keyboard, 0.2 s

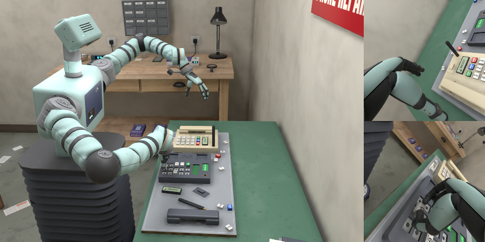R -91 701 1064, 0 100 0, 11 0 99, 8, tips 15 24 91, 15 52 92, 5 38 53. L 47 540 1396, 0 100 0, -86 0 51, 81, tips 13 10 103, 18 -89 104, 3 -90 105. Base. Camera 756, -1 43 90, 100 3 0

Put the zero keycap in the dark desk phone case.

R> f4 s1 q1 x8
